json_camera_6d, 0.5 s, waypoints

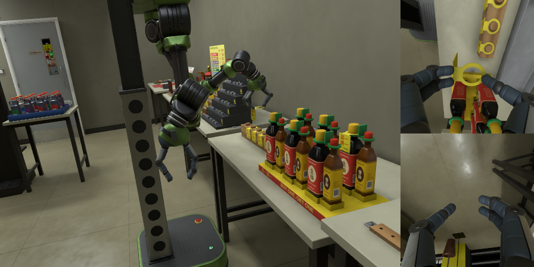R -60 120 807, 13 99 8, 99 -14 7, 42, tips 0 -30 145, 12 29 147, -12 29 146. L 272 -120 1308, 11 95 29, 96 -17 21, 44, tips 0 32 129, 12 -29 130, -12 -29 130. Base. Camera 536, -10 -95 -29
{"right": {"position": [-0.060, 0.120, 0.807], "rotation": [-0.078, -0.068, 0.995, 0.988, -0.136, 0.068], "gripper": 0.042, "thumb": [0.000, -0.030, 0.145], "index": [0.012, 0.029, 0.147], "middle": [-0.012, 0.029, 0.146]}, "left": {"position": [0.272, -0.120, 1.308], "rotation": [-0.249, -0.258, 0.934, 0.963, -0.173, 0.209], "gripper": 0.044, "thumb": [0.000, 0.032, 0.129], "index": [0.012, -0.029, 0.130], "middle": [-0.012, -0.029, 0.130]}, "base": [0.000, 0.000, 0.000]}

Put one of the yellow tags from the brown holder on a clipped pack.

{"right": {"position": [-0.060, 0.121, 0.807], "rotation": [-0.078, -0.067, 0.995, 0.988, -0.137, 0.068], "gripper": 0.042, "thumb": [0.000, -0.029, 0.145], "index": [0.012, 0.029, 0.147], "middle": [-0.012, 0.029, 0.146]}, "left": {"position": [0.291, -0.119, 1.135], "rotation": [-0.259, -0.249, 0.933, 0.959, -0.184, 0.217], "gripper": 0.030, "thumb": [0.000, 0.029, 0.128], "index": [0.012, -0.027, 0.130], "middle": [-0.012, -0.028, 0.130]}, "base": [0.000, 0.000, 0.000]}
